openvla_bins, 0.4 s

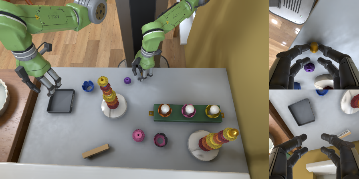R -312 -6 601, -3 63 78, 95 26 -18, 32, tips 18 -24 146, 18 24 147, -18 24 147, -18 -24 147. L 29 -74 843, -16 55 82, 55 74 -39, 19, tips 18 17 147, 18 -18 147, -18 -17 147, -18 17 147. Base. Camera 753, -5 -43 -90

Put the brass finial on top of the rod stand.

128 128 128 128 128 128 64 128 128 128 128 128 128 128 128 128 128 128 128 127 127 127 129 130 131 0 128 119 125 128 140 124 128 140 124 128 116 124 128 128 128
